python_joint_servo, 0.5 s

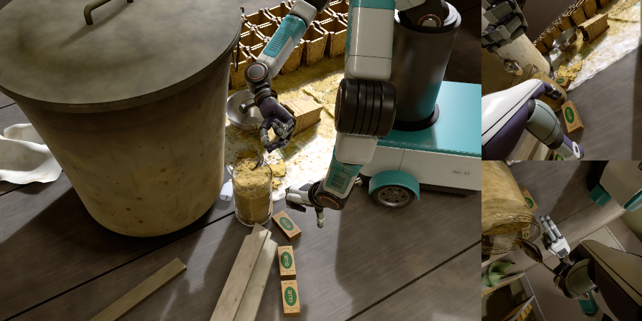R joints 50 1 -76 64 110 -50 141, 348 285 284, 8 100 4, -87 9 -48, 0, tips 15 41 121, 24 53 121, 6 55 123, -8 29 64, -17 31 56. L joints 20 64 -77 83 -113 -24 154, 240 347 118, 0 0 -100, -76 65 0, 93, tips 15 10 122, 24 -103 119, 7 -105 122, -9 -31 78, -18 -32 70. Torso joints 5. Camera 182 1193 1204, 18 -67 -72, -98 -22 -4
right.servo_j([0.868, 0.024, -1.325, 1.117, 1.919, -0.865, 2.464])
right.gripper.move(0.000)
right.move_thumb(0.015, 0.041, 0.121)
right.move_index(0.024, 0.053, 0.121)
right.move_middle(0.006, 0.055, 0.123)
right.move_ring(-0.008, 0.029, 0.064)
right.move_little(-0.017, 0.031, 0.056)
left.servo_j([0.347, 1.124, -1.336, 1.444, -1.973, -0.411, 2.696])
left.gripper.move(0.093)
left.move_thumb(0.015, 0.010, 0.122)
left.move_index(0.024, -0.103, 0.119)
left.move_middle(0.007, -0.105, 0.122)
left.move_ring(-0.009, -0.031, 0.078)
left.move_little(-0.018, -0.032, 0.070)
torso.move(0.005)

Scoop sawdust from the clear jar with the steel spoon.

right.servo_j([0.990, 0.209, -1.522, 1.413, 1.654, -0.783, 2.600])
right.move_thumb(0.017, 0.052, 0.116)
right.move_index(0.022, 0.047, 0.118)
right.move_middle(0.006, 0.051, 0.121)
right.move_ring(-0.008, 0.029, 0.063)
right.move_little(-0.017, 0.031, 0.057)
left.servo_j([0.349, 1.122, -1.338, 1.441, -1.976, -0.410, 2.698])
left.move_index(0.024, -0.104, 0.119)
left.move_middle(0.007, -0.105, 0.123)
left.move_ring(-0.009, -0.031, 0.077)
